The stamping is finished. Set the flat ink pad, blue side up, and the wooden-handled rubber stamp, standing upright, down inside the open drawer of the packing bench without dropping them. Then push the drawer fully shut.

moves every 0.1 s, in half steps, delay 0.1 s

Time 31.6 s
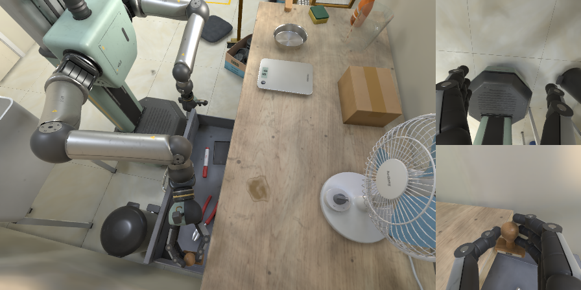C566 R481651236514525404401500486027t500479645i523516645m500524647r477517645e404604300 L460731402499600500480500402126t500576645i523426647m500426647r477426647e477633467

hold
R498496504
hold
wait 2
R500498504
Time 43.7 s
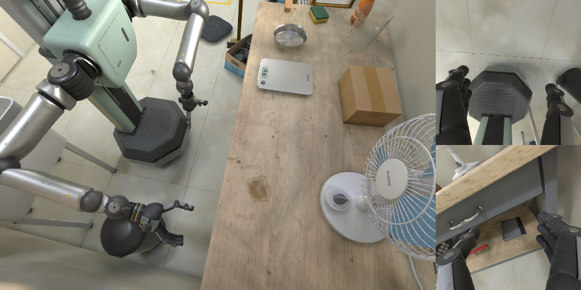C566 R469686259593531480469536412099t500441645i523557646m500558646r477558646e333635295 L460731402499600500480500402126t500576645i523426647m500426647r477426647e477633467

hold
hold
hold
hold
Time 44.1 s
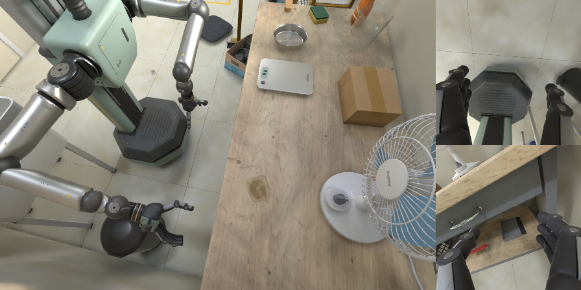C566 R469686259593531480469536412099t500441645i523557646m500558646r477558646e333635295 L460731402499600500480500402126t500576645i523426647m500426647r477426647e477633467

hold
hold
hold
hold
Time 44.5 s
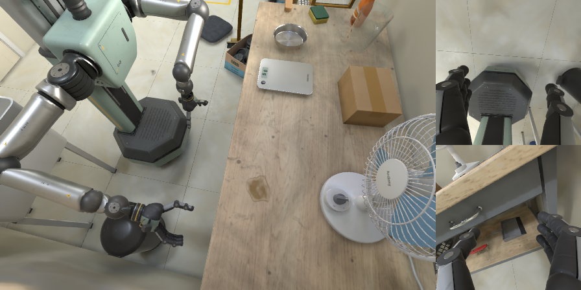C566 R469686259593531480469536412099t500441645i523557646m500558646r477558646e333635295 L460731402499600500480500402126t500576645i523426647m500426647r477426647e477633467

done
